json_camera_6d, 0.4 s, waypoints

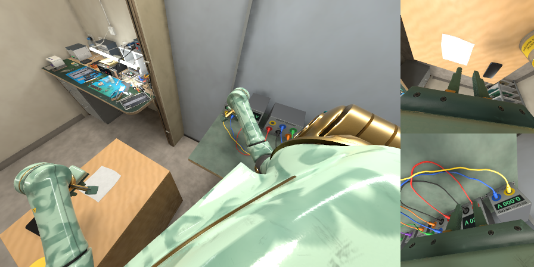R 220 -69 735, 31 35 88, -64 -61 47, 25. L -458 205 497, -37 44 81, -36 74 -57, 26. Base. Head -40 52. Camera 661, 0 -62 -78
{"right": {"position": [0.220, -0.069, 0.735], "rotation": [-0.705, 0.708, -0.039, -0.640, -0.611, 0.466], "gripper": 0.025}, "left": {"position": [-0.458, 0.205, 0.497], "rotation": [0.854, 0.507, 0.117, -0.361, 0.739, -0.569], "gripper": 0.026}, "base": [0.000, 0.000, 0.000], "head": [-0.698, 0.902]}

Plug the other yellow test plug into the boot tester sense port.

{"right": {"position": [0.289, -0.009, 0.690], "rotation": [-0.853, 0.511, 0.108, -0.371, -0.738, 0.564], "gripper": 0.025}, "left": {"position": [-0.457, 0.206, 0.497], "rotation": [0.854, 0.507, 0.117, -0.361, 0.739, -0.569], "gripper": 0.026}, "base": [0.000, 0.000, 0.000], "head": [-0.698, 0.902]}
